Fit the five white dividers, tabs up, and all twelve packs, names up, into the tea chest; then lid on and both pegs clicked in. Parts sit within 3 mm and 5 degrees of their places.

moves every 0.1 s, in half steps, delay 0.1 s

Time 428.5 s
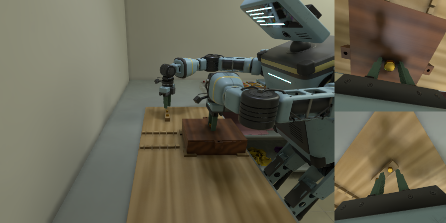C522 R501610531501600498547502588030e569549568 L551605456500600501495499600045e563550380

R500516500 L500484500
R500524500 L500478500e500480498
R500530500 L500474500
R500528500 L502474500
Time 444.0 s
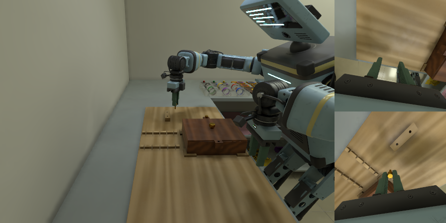C522 R513593496500600498547501588014e563542556 L570594381500600500496500600045e614545319

R565502387e479492437
R567504387
R567504385
R565504387
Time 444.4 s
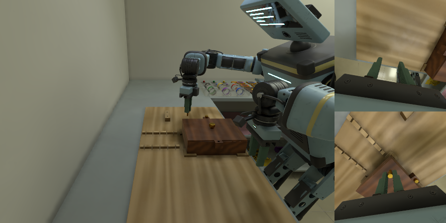C522 R528593472501600498547501588014e558540543 L570594381500600500496500600045e614545319

R565504385e488498409
R565502387e494492408
R565502389
R561504395
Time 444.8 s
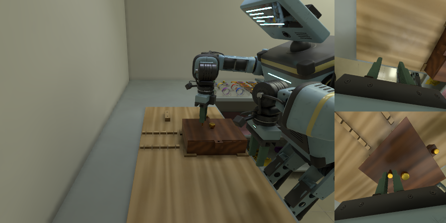C522 R542593447501600498547501588014e556540524 L570594381500600500496500600045e614545319

R550504414
R535504440
R520502467
R507502488
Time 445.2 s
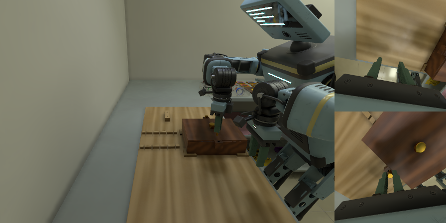C522 R553594429502600499547500588014e557541507 L570594381500600500496500600045e614545319

R500502498
hold
hold
hold
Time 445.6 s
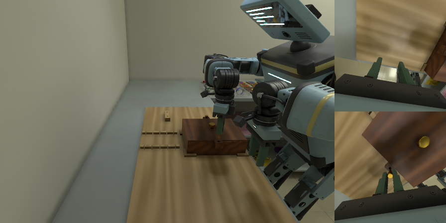C522 R554595427502600498547501588014e557541505 L570594381500600500496500600045e614545319

R500500500500502500500
hold
R500500500500500500500
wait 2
R500502500
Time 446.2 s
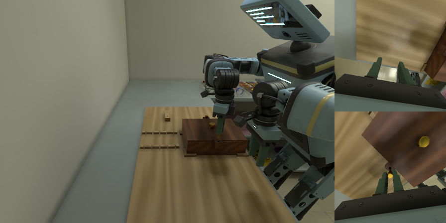C522 R554595427502600498547501588014e557541505 L570594381500600500496500600045e614545319

R500506500
R498510500
R498512500
R500512500
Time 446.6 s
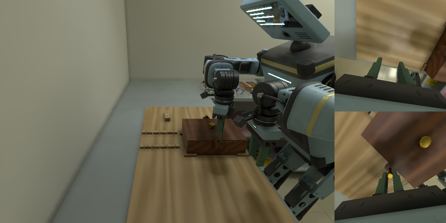C522 R554596427502600498547501588014e557542505 L570594381500600500496500600045e614545319

R502510500
R500510500
R500510500
R500510500e500498500
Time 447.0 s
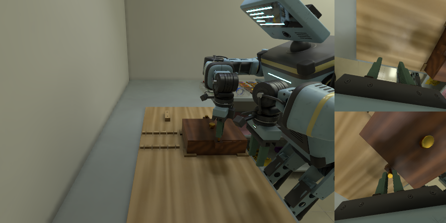C522 R554598427502600498547501588014e557543505 L570594381500600500496500600045e614545319

R500508500
R500508500
R500510500
R500512500
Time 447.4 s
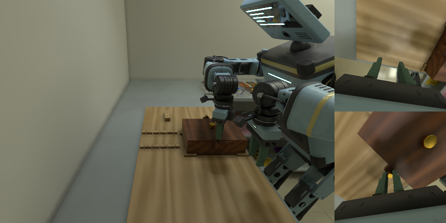C522 R554600427502600498547501588015e557544505 L570594381500600500496500600045e614545319

R500512500
hold
hold
hold
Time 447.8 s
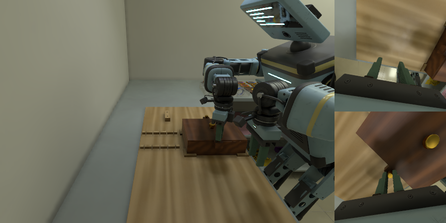C522 R554602427502600498547501588014e557545505 L570594381500600500496500600045e614545319

R500504500500500500511
hold
hold
hold
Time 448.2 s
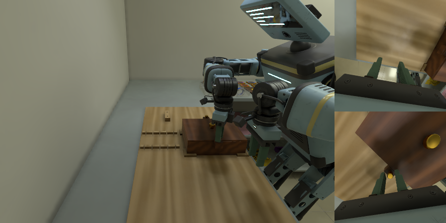C522 R554602427502600498547501588025e557545505 L570594381500600500496500600045e614545319

R500498500
R500494500
R500488500500502500500
R500482500
R500478502500502500474
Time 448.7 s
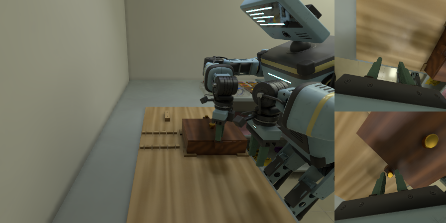C522 R554601427502600498548501588025e557544505 L570594381500600500496500600045e614545319

R500482500500502500500
R500490500
hold
hold
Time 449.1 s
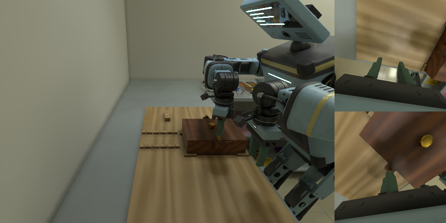C522 R554597427502600498549501587000e557542505 L570594381500600500496500600045e614545319

R500504500
R500508500
R500512500
R500514500
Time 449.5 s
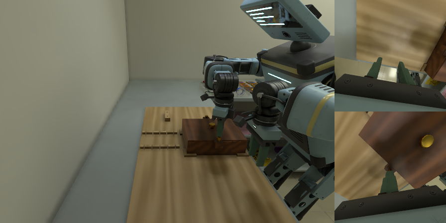C522 R554598427502600498549501587000e557543505 L570594381500600500496500600045e614545319

R500514500
R500516500
R500520500
R500524502
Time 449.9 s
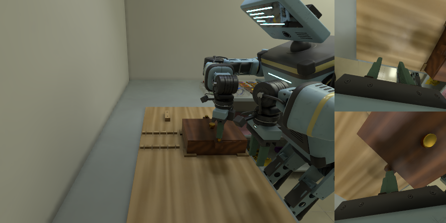C522 R554600427501600498549501587000e557544505 L570594381500600500496500600045e614545319

R500528502
R498526502
hold
hold
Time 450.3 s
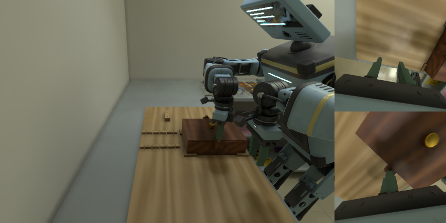C522 R554602427501600497549502587000e557545505 L570594381500600500496500600045e614545319

hold
R500516502
R500510502502500500525
R500504502
R500498502
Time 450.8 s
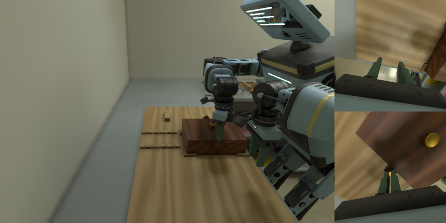C522 R554602427501600498549501587014e557545505 L570594381500600500496500600045e614545319

hold
hold
R500504500
R500510500
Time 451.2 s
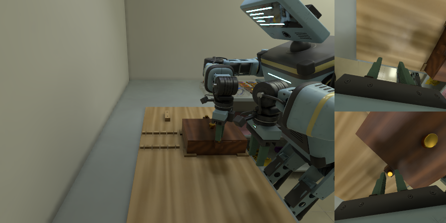C522 R554601427501600498549501587025e557545505 L570594381500600500496500600045e614545319

R500512500e500500500
R500510500e500498500
R500506500
hold
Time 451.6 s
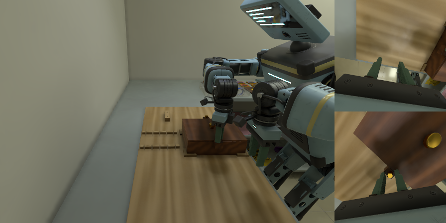C522 R554604427501600498549501587025e557545505 L570594381500600500496500600045e614545319

hold
R500500500500500500475
hold
hold
hold
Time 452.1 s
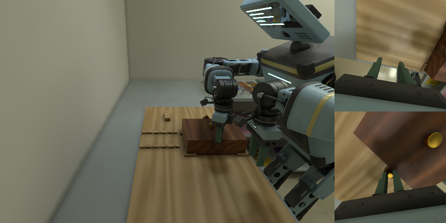C522 R554604427501600498549501587015e557545505 L570594381500600500496500600045e614545319

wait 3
R500498502
R500496502
hold
hold
R500494500
hold
hold
R500500502
R500504502500500500511
hold
R500500500
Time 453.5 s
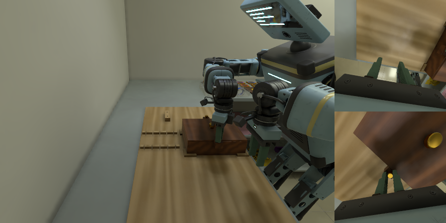C522 R554604427501600498549501587023e557545505 L570594381500600500496500600045e614545319

R500488500
R502472502500500500534
R501450512
R499430526
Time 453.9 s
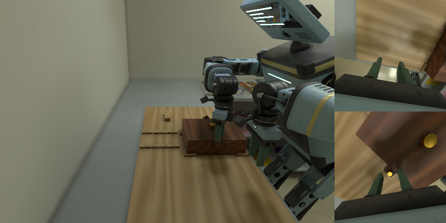C522 R554600427501600498549501587047e557544505 L570594381500600500496500600045e614545319

R499420556e495452556
R500422586500502500500
R499432610
R498448622
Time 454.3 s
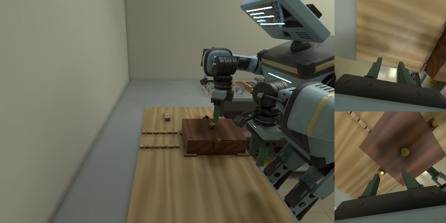C522 R554583441501600498549501587059e556535516 L570594381500600500496500600045e615545319

R498472628
R500494630e522502627
R500504628e530508622
R500506628e541510620
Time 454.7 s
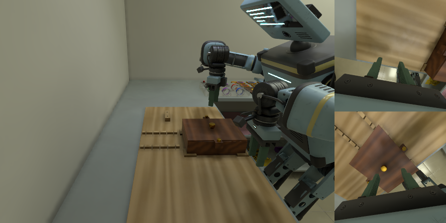C522 R553578468500600498549502587059e559534542 L570594381500600500496500600045e615545319

R500506628502502498500e551514618
R500506628e559514609
R501506620e564512597
R499506604
